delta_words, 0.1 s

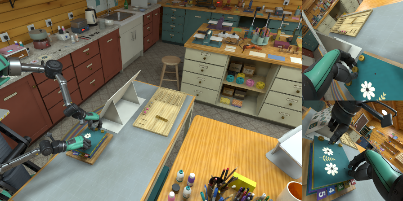R -358 895 712, 36 90 22, 75 -43 50, 2, tips 15 39 125, 23 56 126, 6 56 126, -10 40 66, -21 39 60. L -337 896 864, 1 100 0, -79 1 -61, 17, tips 13 -30 125, 24 -64 125, 6 -59 126, -10 -40 65, -21 -39 59. Base. Camera 977, 1 61 79, 100 -1 0

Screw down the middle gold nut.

R down 9 near 1 tipleft 1 open 14t498487502i500499500m500499500r500500500l500500500 L near 1 ccw 30 close 16t503491497i499503500m500503499r500500500l500500500 B500500500
